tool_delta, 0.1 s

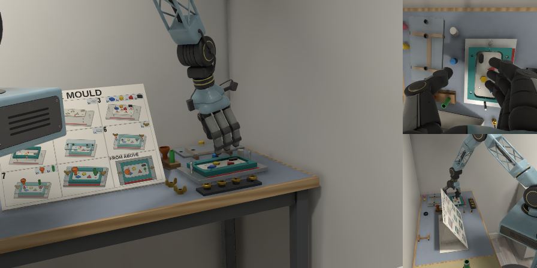R 35 308 1367, 18 95 26, 43 16 -89, 78, tips 0 -51 176, 30 50 178, 0 50 178, -30 50 178. Camera 1198, -1 21 98, 100 5 0

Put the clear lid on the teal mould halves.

R506472506502500502521t500488500i500511500m500511500r500511500
